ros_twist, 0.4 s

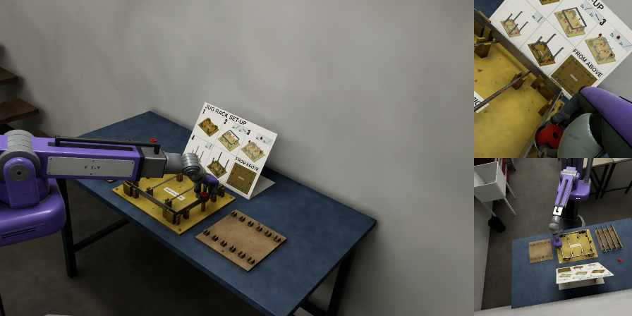R 670 9 74, 1 1 -100, 90 44 1, 24, tips 15 27 121, 21 65 123, 4 67 123, -13 59 119, -27 62 107. Base. Camera -5 -1280 1105, 46 73 -50, 87 -49 9

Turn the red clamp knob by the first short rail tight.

twist: {linear: {x: 0.003, y: 0.000, z: 0.000}, angular: {x: 0.00, y: 0.00, z: -0.81}}
gripper: {position: 0.009}
thumb: {thumb_x: 0.000, thumb_y: 0.000, thumb_z: 0.000}
index: {index_x: 0.000, index_y: 0.000, index_z: 0.000}
middle: {middle_x: 0.000, middle_y: 0.000, middle_z: 0.000}
ring: {ring_x: 0.000, ring_y: 0.000, ring_z: 0.000}
little: {little_x: 0.000, little_y: 0.000, little_z: 0.000}
cmd_vel: {linear: {x: 0.000, y: 0.000}, angular: {z: 0.000}}
